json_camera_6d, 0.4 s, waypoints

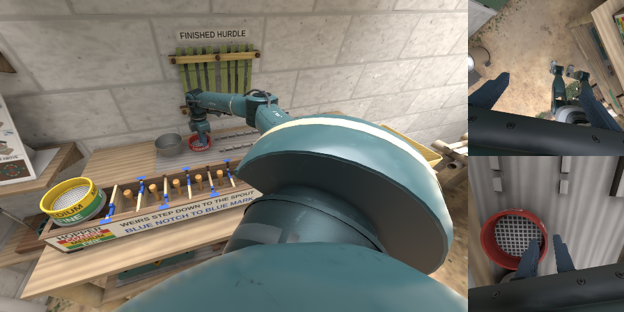R -144 -65 782, 1 75 66, 53 56 -64, 24. L -435 184 -91, -1 74 67, 51 -57 64, 110. Base. Head -59 42. Camera 542, 0 -74 -67
{"right": {"position": [-0.144, -0.065, 0.782], "rotation": [0.848, -0.360, 0.388, 0.529, 0.559, -0.638], "gripper": 0.024}, "left": {"position": [-0.435, 0.184, -0.091], "rotation": [-0.859, -0.346, 0.378, 0.513, -0.572, 0.640], "gripper": 0.110}, "base": [0.000, 0.000, 0.000], "head": [-1.031, 0.733]}

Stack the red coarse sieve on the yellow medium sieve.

{"right": {"position": [-0.142, -0.048, 0.795], "rotation": [0.848, -0.361, 0.388, 0.530, 0.559, -0.637], "gripper": 0.024}, "left": {"position": [-0.435, 0.184, -0.091], "rotation": [-0.859, -0.346, 0.378, 0.513, -0.572, 0.640], "gripper": 0.110}, "base": [0.000, 0.000, 0.000], "head": [-1.031, 0.733]}
